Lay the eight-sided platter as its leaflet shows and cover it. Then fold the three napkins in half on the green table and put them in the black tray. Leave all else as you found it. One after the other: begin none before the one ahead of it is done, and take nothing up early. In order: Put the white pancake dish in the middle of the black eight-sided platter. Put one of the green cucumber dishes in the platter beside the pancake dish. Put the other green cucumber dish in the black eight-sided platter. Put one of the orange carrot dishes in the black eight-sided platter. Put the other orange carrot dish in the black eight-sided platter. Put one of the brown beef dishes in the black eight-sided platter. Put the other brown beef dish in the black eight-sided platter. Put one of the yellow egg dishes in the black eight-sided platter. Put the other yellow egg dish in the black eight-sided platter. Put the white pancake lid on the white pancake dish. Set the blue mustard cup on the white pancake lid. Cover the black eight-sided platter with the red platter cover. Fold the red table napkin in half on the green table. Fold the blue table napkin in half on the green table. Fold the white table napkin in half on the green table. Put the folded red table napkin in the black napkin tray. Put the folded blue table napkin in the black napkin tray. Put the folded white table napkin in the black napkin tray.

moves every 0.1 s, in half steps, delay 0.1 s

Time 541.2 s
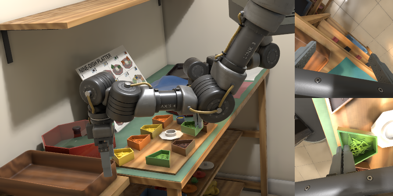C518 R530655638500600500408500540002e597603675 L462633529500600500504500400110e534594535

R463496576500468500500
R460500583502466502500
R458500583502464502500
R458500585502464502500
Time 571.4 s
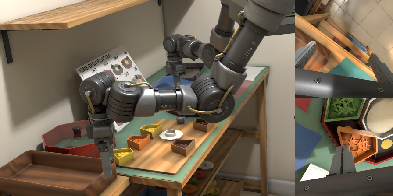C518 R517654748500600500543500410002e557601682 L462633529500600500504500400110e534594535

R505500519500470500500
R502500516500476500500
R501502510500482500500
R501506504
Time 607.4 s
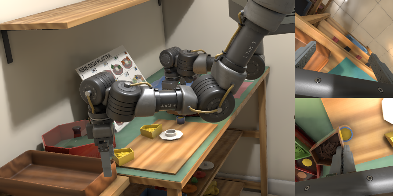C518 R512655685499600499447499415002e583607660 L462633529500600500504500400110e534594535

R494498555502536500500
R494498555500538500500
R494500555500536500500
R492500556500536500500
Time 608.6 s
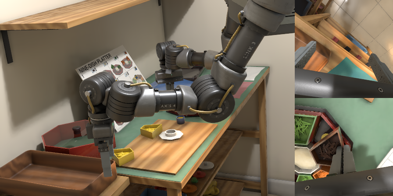C518 R508655720499600500402499482002e565605672 L462633529500600500504500400110e534594535

R493498552502534500500
R496498543500528500500
R497500533500522500500
R499504518500512500500
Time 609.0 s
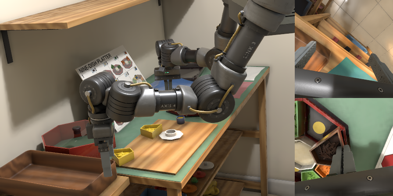C518 R506655729499600500400499503002e559602678 L462633529500600500504500400110e534594535

R499508508
R500510502502502500500
R500512500
R500510500500500500500
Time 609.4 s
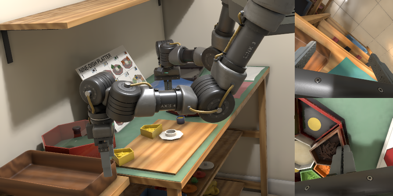C518 R506656733499600500401499511002e556602678 L462633529500600500504500400110e534594535

R500506500
hold
hold
hold
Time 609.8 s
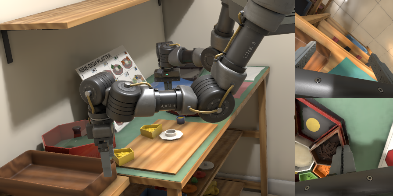C518 R506658733499600500401499511002e555602677 L462633529500600500504500400110e534594535

R502500500
R502502500
R504504501
R504504501500502500500
R504506501
R502508502
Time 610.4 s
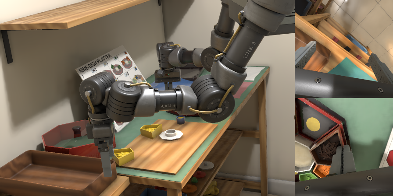C518 R507659733499600500401499511002e555602677 L462633529500600500504500400110e534594535

R500510500
R500510500
R500510500
R500510500
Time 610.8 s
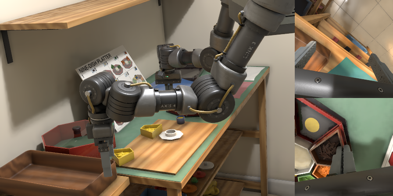C518 R507661734499600500401499512002e554602676 L462633529500600500504500400110e534594535

R500508500
R500508500
R500506498
R500504498
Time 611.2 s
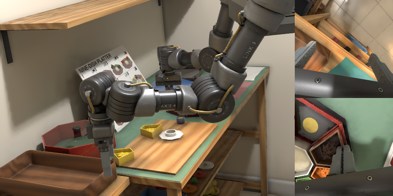C518 R507662734499600500401499512002e553602675 L462633529500600500504500400110e534594535

R502498500
hold
hold
hold
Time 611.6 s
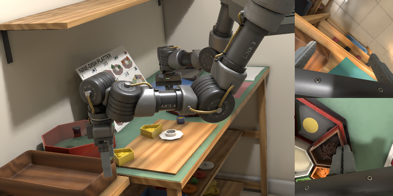C518 R507663734499600500401499512002e553602675 L462633529500600500504500400110e534594535

hold
hold
R500500500500500500517
hold
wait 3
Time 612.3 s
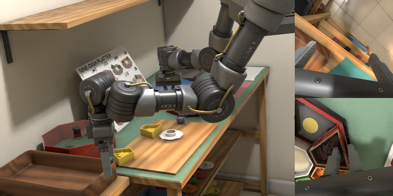C518 R507663734499600500401499512019e553602675 L462633529500600500504500400110e534594535

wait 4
Re510502499
hold
Re516506496
R500500500500500500500
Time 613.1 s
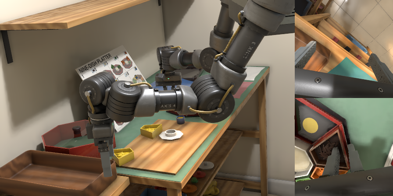C518 R507663734500600500401500512019e554602675 L462633529500600500504500400110e534594535

Re516504496
R500498500
R502496500
R500490500
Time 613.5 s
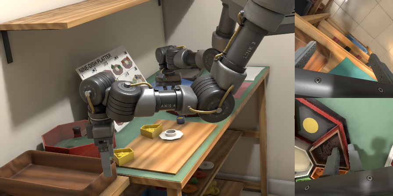C518 R507663734500600500401500512019e557603675 L462633529500600500504500400110e534594535

R497484496
R495478491500498500500
R490478473500496500500
R483480454500494500500
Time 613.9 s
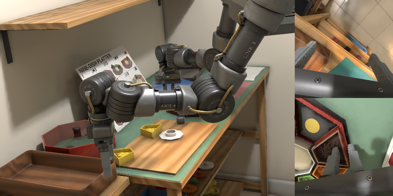C518 R507660733500600500401500511019e557603674 L462633529500600500504500400110e534594535

R474486431500492500500
R467494414500490500500
R461498403500490500500
R461500399500488500500e510508460
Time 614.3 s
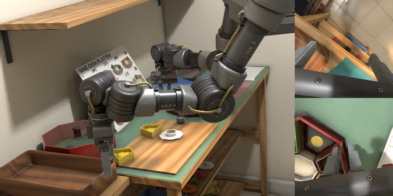C518 R502657720500600500400500506019e560605669 L462633529500600500504500400110e534594535

R460500397498488500500
R460500397498488500500
R461500401500488500500
R461502399500488500500
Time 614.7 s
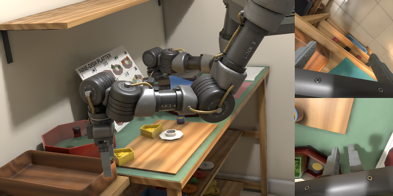C518 R494657699500600500400500498019e562606663 L462633529500600500504500400110e534594535

R459500399498488500500
R459500399498488500500
R461500399498488500500
R461500399500488502500
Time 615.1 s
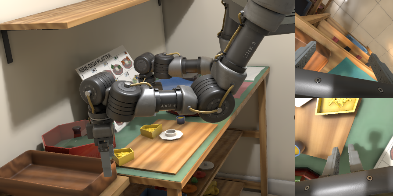C518 R485657679500600500401500489019e560606659 L462633529500600500504500400110e534594535

R459498399500488502500
R461500401500488500500
R459500399498488500500
R461500399498488500500
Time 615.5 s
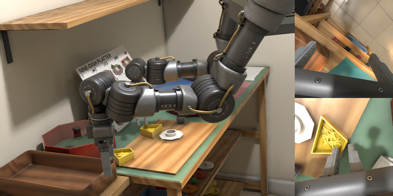C518 R477657658500600501402500481019e555605656 L462633529500600500504500400110e534594535

R461498399498488500500
R461498399500488500500
R461500399500488500500
R459500399498488500500
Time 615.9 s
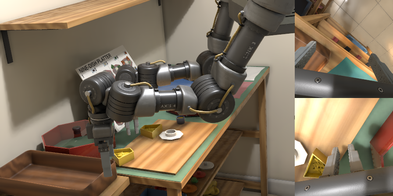C518 R469657637500600500404500472019e546602649 L462633529500600500504500400110e534594535

R461500401498488500500
R461498401500488502500
R464500410500490502500
R468500422498490500500
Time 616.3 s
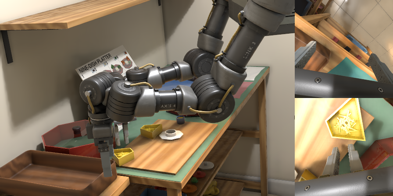C518 R461657617500600501407500464019e535597639 L462633529500600500504500400110e534594535

R480502446
R487500468500496500500
R494500487
R499500494
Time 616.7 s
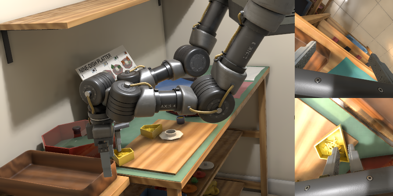C518 R456658604500600500408500460019e528591632 L462633529500600500504500400110e534594535

hold
hold
hold
R500500502
R501502504
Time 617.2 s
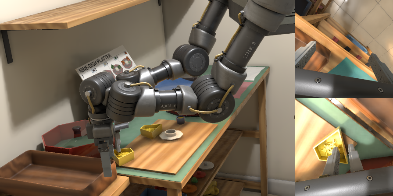C518 R456658604500600500409500460019e527591631 L462633529500600500504500400110e534594535

R501504504
R501508504
R501510504
R500510502
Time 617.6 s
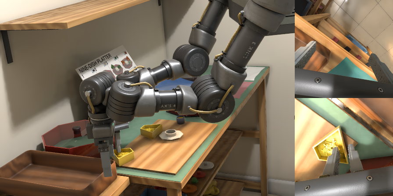C518 R456659604500600500408500460019e527591631 L462633529500600500504500400110e534594535

R500510502
R500510500
R502510500
R500508500
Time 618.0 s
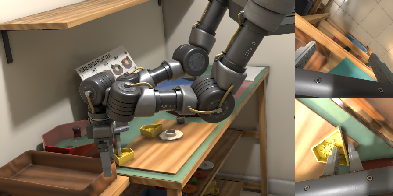C518 R456661605500600500409500460019e527591631 L462633529500600500504500400110e534594535

R500506500
R500504500
hold
hold
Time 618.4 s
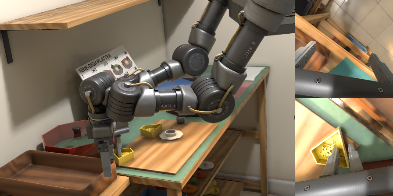C518 R456662605500600500409500460019e527590631 L462633529500600500504500400110e534594535

hold
R500500500500502500481
hold
hold
R500498500
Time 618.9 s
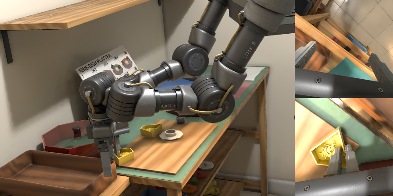C518 R456662605500600500408500460003e527590631 L462633529500600500504500400110e534594535

hold
hold
R500496500
R500492500
R500486500
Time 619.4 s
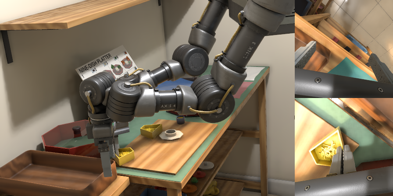C518 R456662605500600500408500460002e527590631 L462633529500600500504500400110e534594535

R502478502
R502472502
R505472507500498500500
R511476521
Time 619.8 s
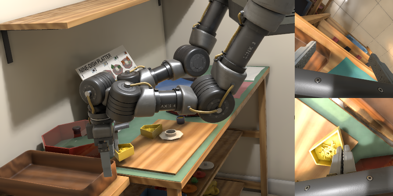C518 R456658605500600500408500460002e528591632 L462633529500600500504500400110e534594535

R520482538500498500500
R529490556500496500500
R537496571500494500500
R540498581500494500500
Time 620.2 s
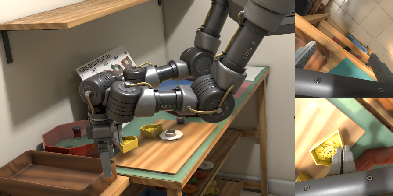C518 R461654613499600500409499458002e533595637 L462633529500600500504500400110e534594535

R543500583500494500500
R543500583500494498500
R545500584
R543500583502494500500
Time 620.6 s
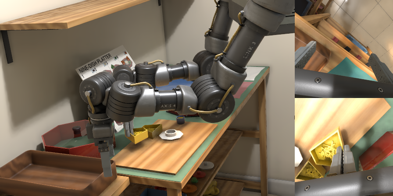C518 R469654630499600499411499454002e544601646 L462633529500600500504500400110e534594535

R542500581502494500500
R543500583500494500500
R545500582500494500500
R545500584502494500500
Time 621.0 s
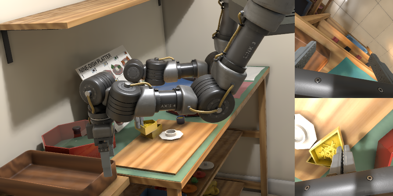C518 R477654645499600500413499451002e554605653 L462633529500600500504500400110e534594535

R543500585502494498500
R543500585500494498500e537506503
R543500583500494500500
R543500583502496500500
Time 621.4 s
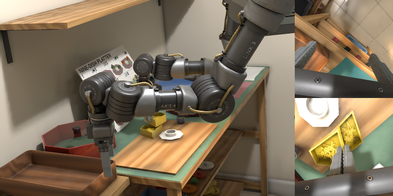C518 R487654664500600499415499447002e563606655 L462633529500600500504500400110e534594535

R543500583502496500500
R543500583500494500500
R543500583500494500500
R543498583502494500500
